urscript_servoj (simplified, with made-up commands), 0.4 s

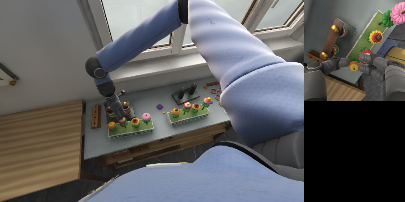R joints 94 11 -113 115 -68 -6 -13, 561 85 954, 0 0 -100, -90 -43 0, 20, tips 0 -22 159, 15 21 160, -15 21 160. Torso joints 847. Base. Head -15 55. Camera 128 -21 1652, 55 -15 -82, -26 -97 0
servoj([1.6328, 0.1849, -1.9647, 2.0037, -1.1943, -0.1048, -0.2238])
rq_move(221)
set_thumb([0.000, -0.022, 0.159])
set_index([0.015, 0.021, 0.160])
set_middle([-0.015, 0.021, 0.160])
set_torso([0.847])
set_base([0.000, 0.000, 0.0000])
set_head([-0.2625, 0.9597])

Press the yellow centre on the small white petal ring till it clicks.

servoj([1.6132, 0.1796, -1.9843, 1.9885, -1.1758, -0.1283, -0.2355])
rq_move(220)
set_torso([0.849])
set_base([0.000, 0.000, -0.0002])
set_head([-0.2601, 0.9588])
